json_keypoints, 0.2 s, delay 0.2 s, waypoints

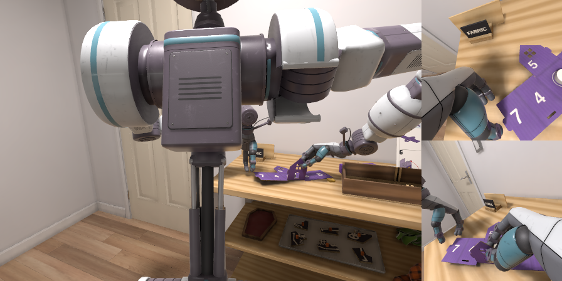R 563 -362 79, -16 76 -63, 98 20 0, 0, tips 23 53 150, 31 69 153, 5 72 153. L 593 -131 59, -45 -6 -89, -88 -13 45, 56, tips 21 -20 153, 30 -96 155, 6 -96 155. Base. Camera -515 -57 473, 96 10 -24, 9 -99 -4
{"right": {"points": [581.9, -453.2, 154.8, 553.2, -364.0, 79.1, 572.8, -359.9, 79.1], "thumb": [22.9, 53.0, 150.1], "index": [31.1, 68.6, 153.1], "middle": [5.4, 72.1, 153.1]}, "left": {"points": [647.2, -123.7, 166.3, 559.6, -135.7, 76.6, 626.6, -126.2, 42.1], "thumb": [21.1, -19.7, 153.4], "index": [29.8, -95.9, 154.9], "middle": [6.1, -96.3, 154.6]}, "base": [0.0, 0.0, 0.000]}

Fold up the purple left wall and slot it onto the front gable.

{"right": {"points": [581.8, -452.9, 154.7, 552.9, -363.7, 79.2, 572.5, -359.6, 79.2], "thumb": [23.6, 69.0, 143.2], "index": [29.7, 54.2, 147.0], "middle": [5.6, 68.4, 151.7]}, "left": {"points": [637.2, -127.0, 152.5, 549.3, -140.1, 63.2, 617.2, -129.8, 28.1], "thumb": [21.3, -19.4, 153.4], "index": [29.8, -96.1, 154.9], "middle": [6.0, -96.1, 154.5]}, "base": [-0.4, 0.8, -0.001]}
